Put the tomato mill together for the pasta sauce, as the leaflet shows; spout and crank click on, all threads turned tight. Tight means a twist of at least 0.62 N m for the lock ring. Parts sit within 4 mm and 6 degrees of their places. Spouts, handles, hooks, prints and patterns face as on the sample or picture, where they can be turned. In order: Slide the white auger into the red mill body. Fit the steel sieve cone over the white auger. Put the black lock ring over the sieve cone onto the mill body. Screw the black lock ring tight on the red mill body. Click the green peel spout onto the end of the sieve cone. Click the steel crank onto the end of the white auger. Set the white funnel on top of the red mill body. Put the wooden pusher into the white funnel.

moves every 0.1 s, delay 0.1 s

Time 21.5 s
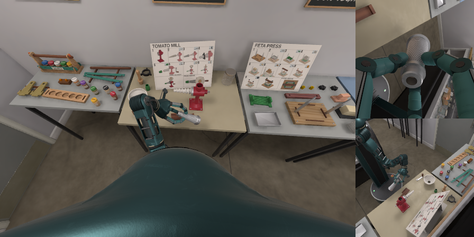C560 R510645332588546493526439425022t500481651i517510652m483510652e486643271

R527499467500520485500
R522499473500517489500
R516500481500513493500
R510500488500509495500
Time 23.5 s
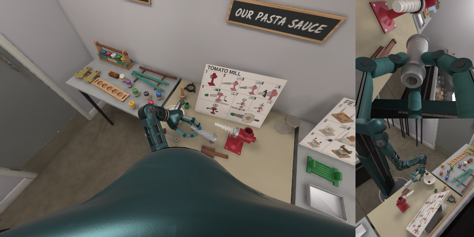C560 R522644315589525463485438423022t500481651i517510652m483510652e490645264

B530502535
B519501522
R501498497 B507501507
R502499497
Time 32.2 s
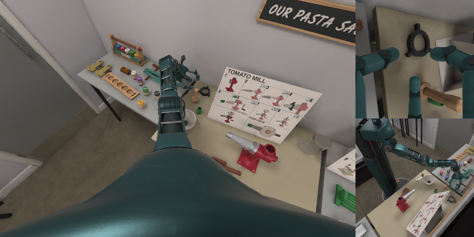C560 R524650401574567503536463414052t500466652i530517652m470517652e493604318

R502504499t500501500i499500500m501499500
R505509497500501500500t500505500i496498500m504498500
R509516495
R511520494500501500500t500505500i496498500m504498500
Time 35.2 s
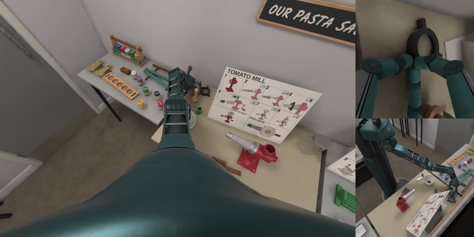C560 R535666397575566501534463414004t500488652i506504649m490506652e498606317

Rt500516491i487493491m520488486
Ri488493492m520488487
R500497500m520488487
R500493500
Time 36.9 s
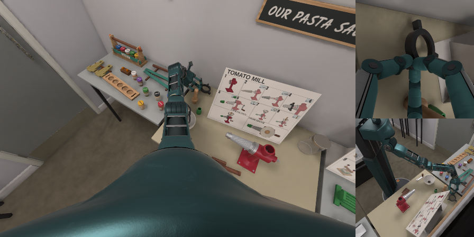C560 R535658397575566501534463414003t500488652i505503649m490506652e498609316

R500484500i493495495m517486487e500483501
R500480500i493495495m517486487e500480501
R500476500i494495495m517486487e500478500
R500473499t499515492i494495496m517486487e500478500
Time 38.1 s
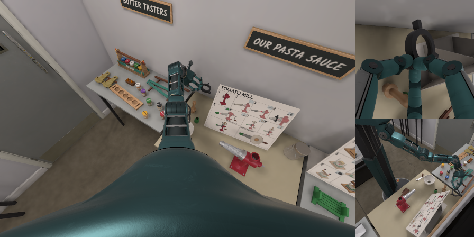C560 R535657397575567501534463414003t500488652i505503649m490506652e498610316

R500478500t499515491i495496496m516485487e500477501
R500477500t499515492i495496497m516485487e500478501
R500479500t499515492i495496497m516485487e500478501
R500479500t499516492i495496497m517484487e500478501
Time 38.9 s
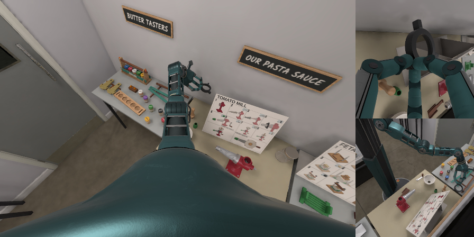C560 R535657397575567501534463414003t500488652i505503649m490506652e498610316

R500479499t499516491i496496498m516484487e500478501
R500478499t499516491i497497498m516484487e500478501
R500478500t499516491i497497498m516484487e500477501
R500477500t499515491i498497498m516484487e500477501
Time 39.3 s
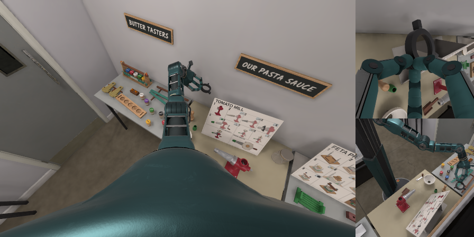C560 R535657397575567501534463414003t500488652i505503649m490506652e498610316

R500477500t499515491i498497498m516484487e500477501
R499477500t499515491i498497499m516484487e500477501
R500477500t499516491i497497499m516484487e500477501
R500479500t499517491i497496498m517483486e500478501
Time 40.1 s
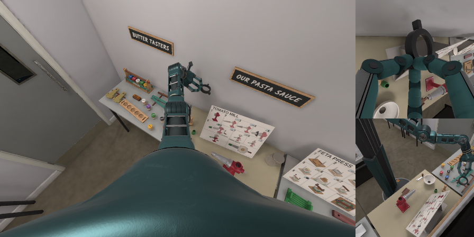C560 R535659397575566501534463414003t500488652i505503649m490506652e498609316

Rt499516491i499498499m516483487
Rt499516491i499498499m516483487
Rt499516490i499498499m516483486
Rt499516490i499498499m516483486
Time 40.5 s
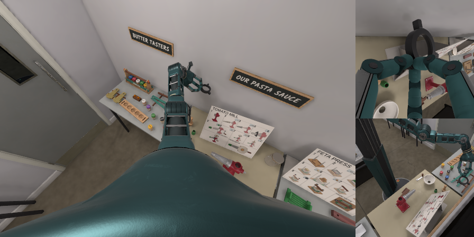C560 R535658397575567501534463414003t500488652i505503649m490506652e498608316

Rt499517490i499497499m516483486
Rt499518490i497497498m517482485 B499500502
Rt499518489i497496498m518481484 B494500512
Rt499518489i497496498m518481484 B487500529
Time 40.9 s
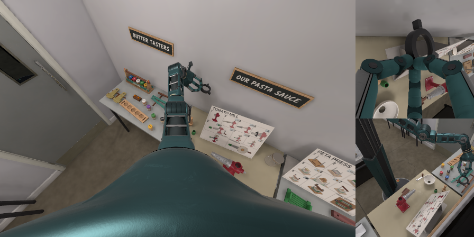C560 R535659397575567501534463414003t500488651i505503649m490506652e498608315

R498498498500500500500t499518489i497496498m518481484 B479499546
R496497497t499518489i497496498m518481484 B474499558
Rt499518489i497496498m518481484 B471498563
R499498498t499519489i497496498m519481484 B472498563
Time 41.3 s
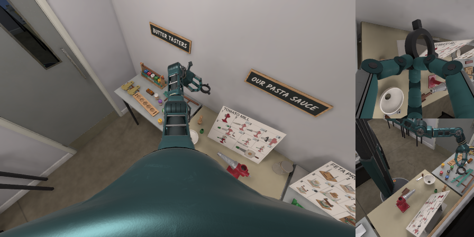C560 R534658397575567500534462414003t500488651i505503649m490506652e500608317

Rt499519489i497496498m519481483 B475499555
Rt499519489i497497498m519481483 B480499543
R503502502t499519489i498497499m518481484 B486499529
R502501502t499519489i498497499m518481484 B494500513
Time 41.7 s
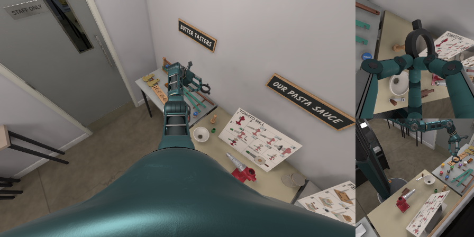C560 R534658398575567501534463414003t500488651i505503649m490506652e499608318

R502501501t499519489i498497499m518481484
Rt499519489i498497499m518481484
Rt499519489i498497499m518481484
Rt499519489i499497499m518481484
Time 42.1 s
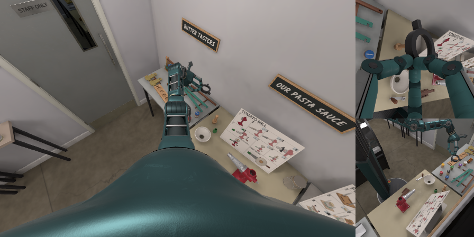C560 R535658397575567500534462414003t500488651i505503649m490506652e498608315

Rt499518489i499497499m518481484
Rt498518489i499497499m518481484
Rt498518489i499497499m518481484
Rt498518489i499497499m518481484
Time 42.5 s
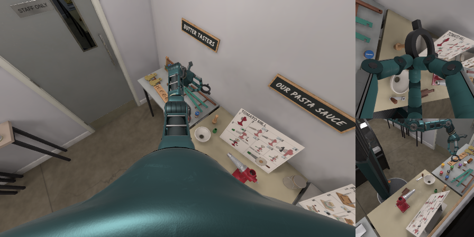C560 R535658397575567501534463414003t500488651i505503649m490506652e498608316

Rt498519489i499497499m518481484
R501500499t498519489i499497499m518481484
R502503495497498500500t498519489i499497500m518481484
R505506489493496500500t498519489i499497500m518481484
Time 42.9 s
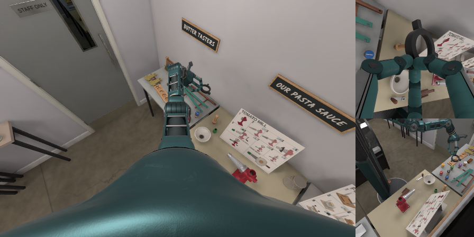C560 R535659396575567500535461415003t500488651i505503649m490506652e498609315

R509511481487493501500t498519489i499497499m518481484
R513517473482489501500t498518489i500497499m518481484
R516522465478486501500t498517490i500497499m518481484
R519525460476483502500t498518489i500497499m518481484
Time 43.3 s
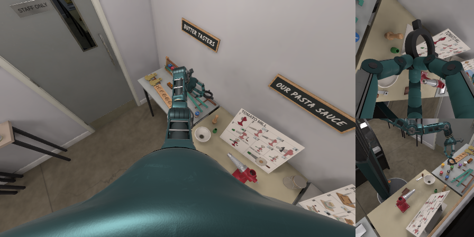C560 R539665387574567496546445430003t500488651i505503649m490506652e501614312

R520525458475482502500t498519489i498496499m519480483
R519525457475481503500t498522487i495495497m522479480
R519525457475481503500t498524485i492493495m525478477
R519525457476481503500t498523485i491492493m525478476
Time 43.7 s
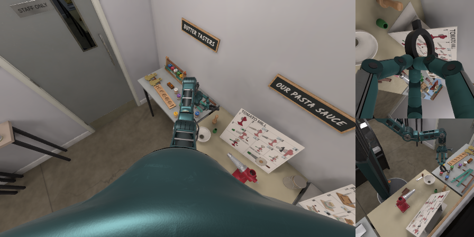C560 R548677366573568491564427476003t500488651i505503649m490506652e508625302

R519524457476480504500t498522486i492493494m524478478
R519524457475481505500t498522486i492493494m523478478
R519524457475481505500t498522487i493493495m523478479
R519524457475481505500t498522487i493493495m523478479
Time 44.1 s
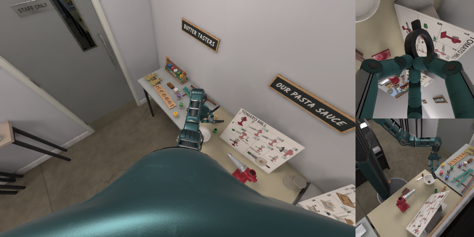C560 R556687349571569488570430517002t500488651i505503649m490506652e511629296

R519525456475482505500t498522487i493493495m523478479
R519524456475482505500t498521487i493494495m523478479
R519523456475481506500t498521487i493494495m523478479
R519522457476482506500t498521487i494494495m523478479
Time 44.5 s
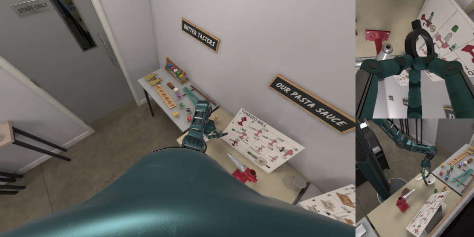C560 R564698329570569482564451560002t500488651i505503649m490506652e514633290

R517520461479484506500t498521487i494494495m523478479
R514517468483486505500t498521487i494494496m522478479
R509512477488489503500t498521487i494494496m523478479
R506507486492493502500t498522486i494494495m523478478
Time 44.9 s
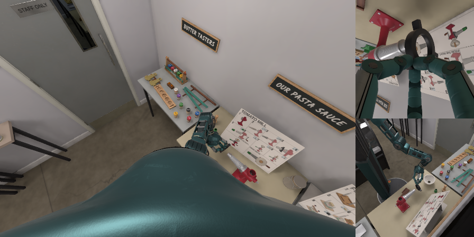C560 R571706313569569478550478584003t500488651i505503649m490506652e516635285

R503503494496497501500t498522486i494494495m523478478
Rt498522487i494494496m523478479
R500500500t498522486i493494495m523478478
Rt498522486i493493495m524477478
Rt498522486i493493495m523477478
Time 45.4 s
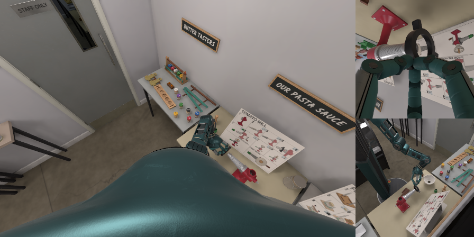C560 R572708310569569478546483587003t500488651i505503649m490506652e517636284

R501499498501499501500t498522486i493494495m523477478
R504499495502499502500t498522486i494494496m523477478
R509498488503498502500t498522486i494494496m523477478
R514498482503498502500t498522486i494494496m523477478
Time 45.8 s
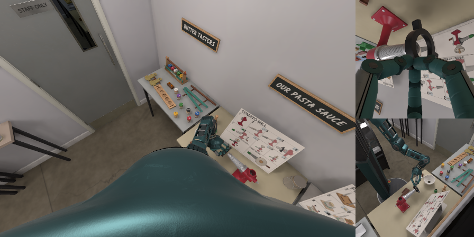C560 R573707309568571480545482587003t500488651i505503649m490506652e516637282

R518499476502499502500t498522486i494494496m523477478
R520499474t498522486i494494496m523477478
R522499472t498522486i494494496m523477478
R522500473t498522486i494494496m523477478
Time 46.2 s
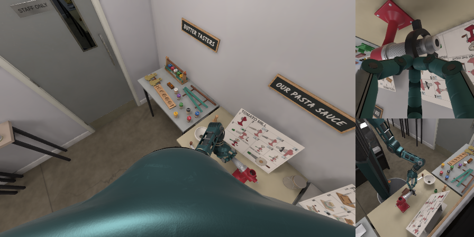C560 R581707298566573483544481587003t500488651i505503649m490506652e516642272

R521500474500500499500t498522486i494494496m523477478
R518500476t498522486i495494496m523477478
R515500480500500499500t498522486i495494496m523477478
R511500484501500498500t498522486i495494496m523477478
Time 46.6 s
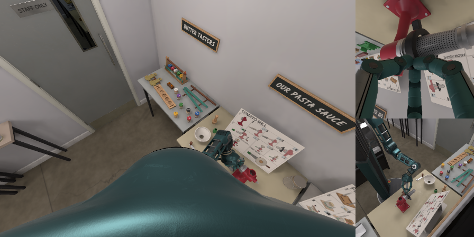C560 R591707286566573483544480588003t500488651i505503649m490506652e518644264

R506500489503500495500t498522486i495494496m523477478
R501502493505500493500t498522486i495494496m523477478
R498504494508500490500t498519489i498496499m520479482
R495505495510500487500t498520488i497495498m521479481
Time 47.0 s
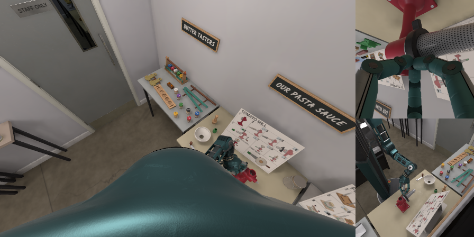C560 R592708283574567489541469586003t500488651i505503649m490506652e513646258

R495506495511500486500t498524484i494493495m524477477
R495507495511500486500t498524484i494493495m524477477
R495506496511501487500t498522486i494494496m524477478
R496506496510501488500t498522486i494493496m524477477
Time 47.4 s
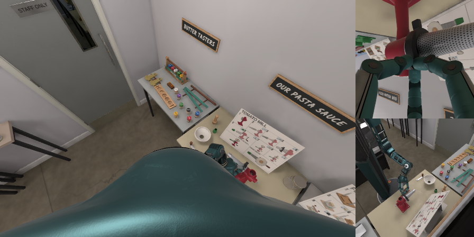C560 R591709281585553497534450580003t500488651i505503649m490506652e507648252

R496505497507500491500t498523485i493493495m525477476
R497503498505500494500t498524484i493493495m525477476
R498502498t498523485i493493495m525477476
Rt498523485i494493495m525477476
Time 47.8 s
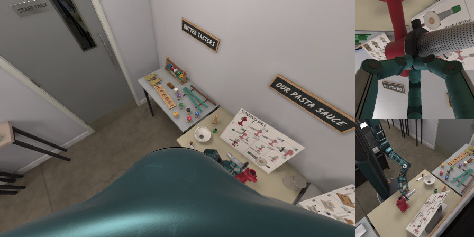C560 R590711281591542502527439574002t500488651i505503649m490506652e503648248

Rt498523486i494493496m524477477
R499500499t498523486i494493496m524477477
Rt498518490i495495497m521485484
Rt499506497i498498499m507493496
R499500500t500499500i501500500m499500500
Ri501501500
R500500499t500499499i502501500m499501499
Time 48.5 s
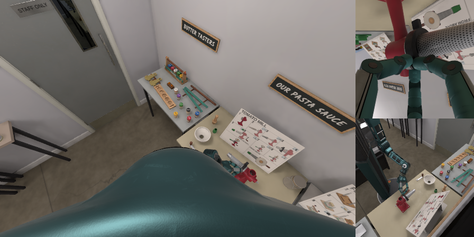C560 R590711281591542502527439574004t500487652i505503649m489506653e502648248

Rt500498499i503502500m499501499
R498499499t500495500i506503501m495503500
R492495496t500494501i507504502m494503500
R488491494t500497501i507504503
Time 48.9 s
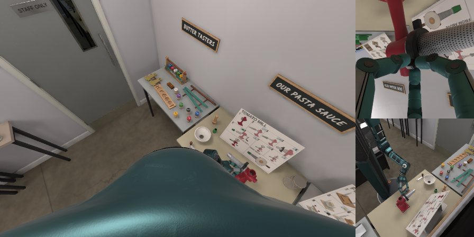C560 R589710280590543502527439574014t500483651i510506649m486508652e502648247

R490489494498503499500i505503502m498501500
R495488493496507498500i504502501
R504487494494511496500i502501501
R510487496493513496500
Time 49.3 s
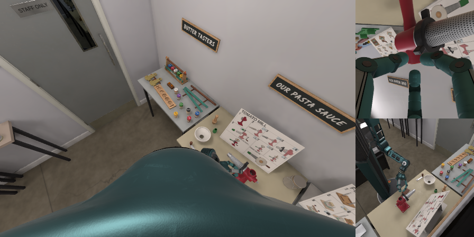C560 R586705277591540491533442574022t500481652i516509652m483510652e502648247

R510490497493511497500
R507493497495508498500i501500500
R504496498
R501499499499502500500
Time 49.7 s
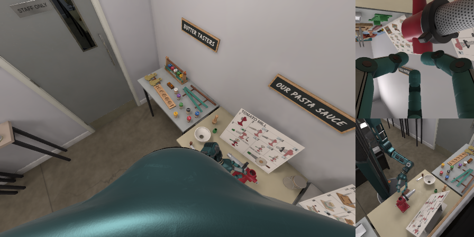C560 R589701275591535477540446574023t500481652i517510652m483510652e505648252

hold
hold
R500500500t500497500i503502500m498501500
R501500499t500491500i508504500m493504500
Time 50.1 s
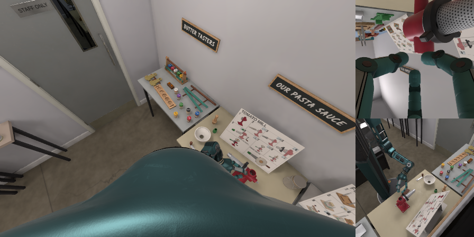C560 R590701275590535476541447574023t500481652i517510652m483510652e507647254

R503500496t500486500i512507500m488507500
R505500493t500483500i514508500m485509500
R507500492t500483500i516509500m484509500
R506501491t500485500i514508500m486508500
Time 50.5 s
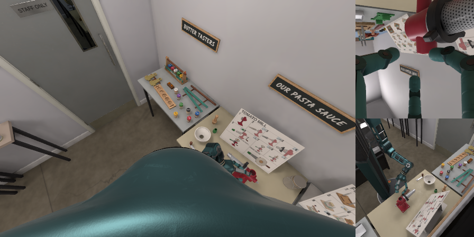C560 R591701273590536476541446574054t500464652i530517652m469518652e507647253

R499506491
R491510490
R489514491
R491517493
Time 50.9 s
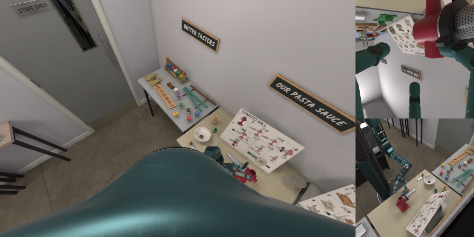C560 R590705269590535476541446574080t500452652i542524653m458524652e505648250

R493520495
R496521497
R500520501
R502518504
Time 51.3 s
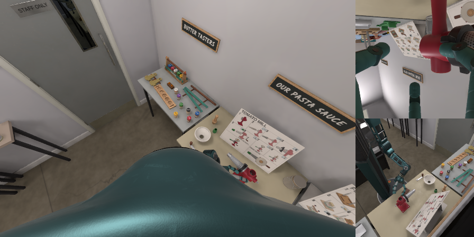C560 R588713267590535476541446574079t500452652i541524652m458524652e506648251

R497512510
R490502514
R491482509
R496466502
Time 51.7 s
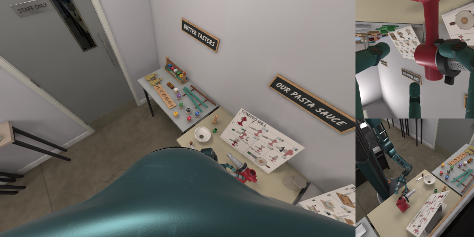C560 R585716271590535476541447574079t500452652i541524652m458524652e508647256

R508462506
R520467514
R527481521500500499500
R527495519
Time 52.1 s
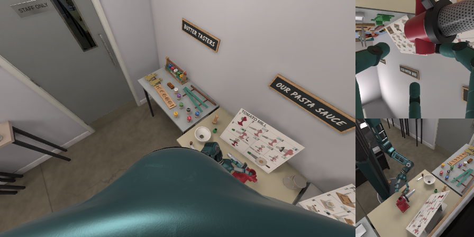C560 R591701276590536476541446574080t500452652i542524652m458524652e507647254

R522501505
R514501490
R499499483
R487498482
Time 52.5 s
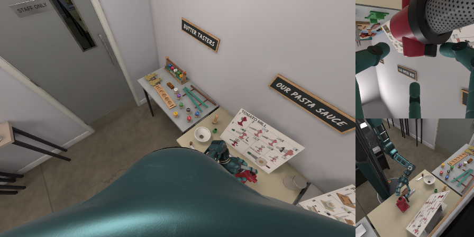C560 R598701276590535476541446574080t500452652i542524652m458524652e512646258

R482502484
R482508486
R484513488i497498500
R486517490
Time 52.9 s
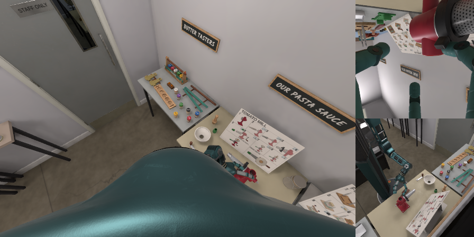C560 R592703270591535476540446574082t500452652i544526653m458524652e506648251

R490521492i496498499
R493524495
R499524499
R502522504
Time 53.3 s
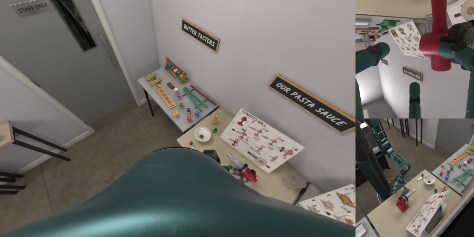C560 R588713267591535476540446574078t500452652i540523652m458524652e507648253

R497514510i501500501
R490502514
R491482509i503502501
R496466503
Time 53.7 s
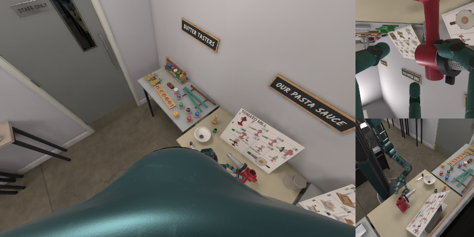C560 R585715271591535476540446574078t500452652i540523652m458524652e508647256

R508462507i502501500
R520467515
R527481520
R527495519
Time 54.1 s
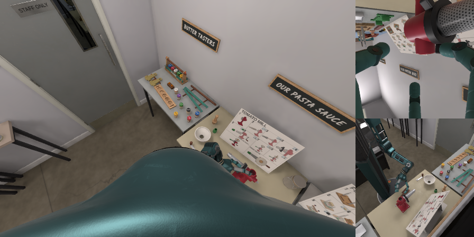C560 R591701276590535476540446574080t500452652i542524652m458524652e507648254

R522501505
R514501490
R499499482
R487498482
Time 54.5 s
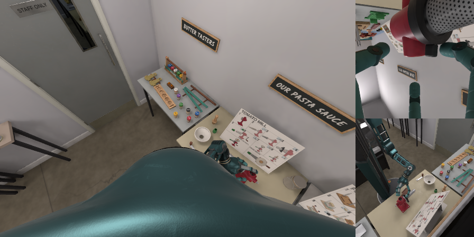C560 R598701275590535476541446574080t500452652i542524652m458524652e511646256

R482502484
R482508487
R484514488i497498500
R486517490i496498499
